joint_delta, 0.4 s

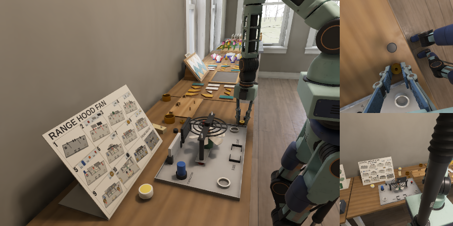R joints 30 47 3 136 33 -4 -140, 299 -141 25, 0 0 -100, -98 19 0, 27. Torso joints 443. Base. Camera 269 857 535, 35 -83 -44, -93 -37 -5

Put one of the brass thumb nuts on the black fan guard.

R401420445521459567476489 B500500500
